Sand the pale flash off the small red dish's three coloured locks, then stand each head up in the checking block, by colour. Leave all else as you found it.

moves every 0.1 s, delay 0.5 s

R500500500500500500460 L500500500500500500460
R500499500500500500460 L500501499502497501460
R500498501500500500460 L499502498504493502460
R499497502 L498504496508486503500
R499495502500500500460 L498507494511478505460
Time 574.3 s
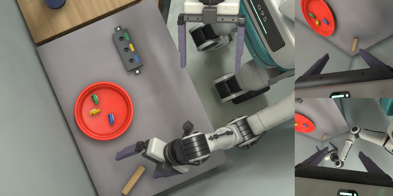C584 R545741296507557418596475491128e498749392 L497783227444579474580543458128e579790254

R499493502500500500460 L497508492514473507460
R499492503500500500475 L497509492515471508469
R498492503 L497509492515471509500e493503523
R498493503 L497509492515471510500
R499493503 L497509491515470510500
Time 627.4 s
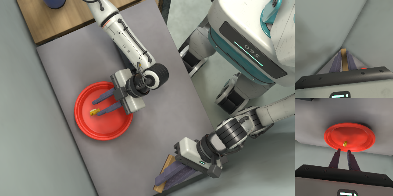C584 R463803271431565469541501409028e466752353 L515767216438556445422452540021e587797263

R500501501
hold
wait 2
R498504499
R497509499
R496514498
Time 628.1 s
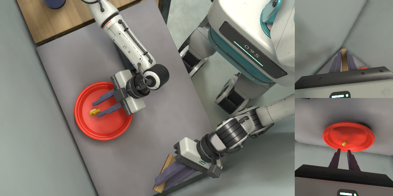C584 R463803271431565468542500409028e466752353 L515767216438556445422452540021e587797263

R496517497
R497518498
R499515499
R499510500
R500506500
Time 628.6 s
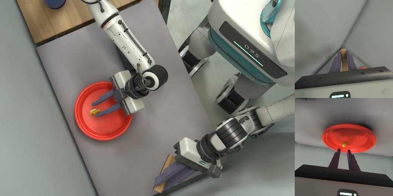C584 R462806271431565468542500409028e466753353 L515767216438556445422452540021e587797263

hold
R500501500
R500500501500500500472
hold
R500500500
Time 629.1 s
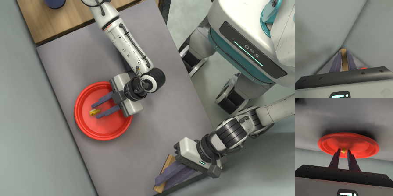C584 R461813270431565468542500409028e467757353 L515767216438556445422452540021e587797263

hold
hold
hold
hold
hold
R500495500
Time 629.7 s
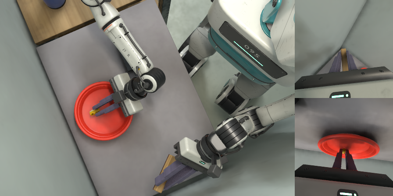C584 R461814270431565468542500409014e467757353 L515767216438556445422452540021e587797263

R500488500
R500480499499500499500
R502476498497502497500
R506478495494505492500
R509482492490509486500
R513488489487512480500
R516493487486515476500e500499499
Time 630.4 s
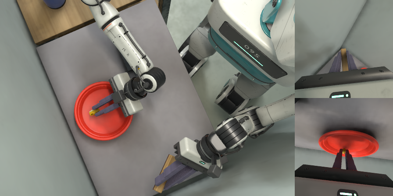C584 R461810270431565468542500409013e467756353 L514767216438556445422452540021e587797263

R517494486486517475500
R517493485487517475500
R517493486489518475500
R517493486490519475500
R518493486491519475500
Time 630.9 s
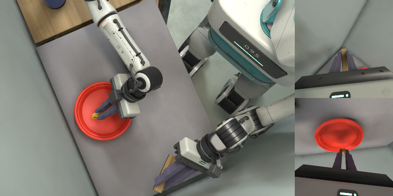C584 R466800266444575466524476406013e466753353 L515767216438556445422452540021e587797263

R518492486492520474500
R517492486494520474500
R517492486496520474500
R518491486498520474500
R518491487499520474500
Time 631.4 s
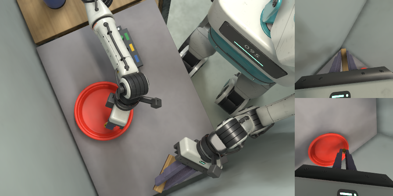C584 R476797258472589463474456414013e467754351 L515767216438556445422452540021e587797263

R517491487500521474500
R517491486502521474500
R518490486504520474500
R518490487505519474500
R517490487506519474500e505502488
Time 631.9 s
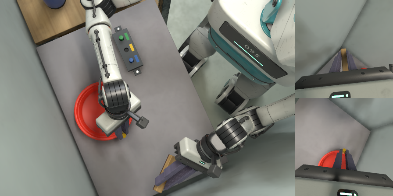C584 R485792251500592462430473434013e469758345 L515767216438556445422452540021e587797263

R517489487508519474500e505501488
R517488486509518474500
R517489486510517474500
R517489487512516474500
R517488487513515474500
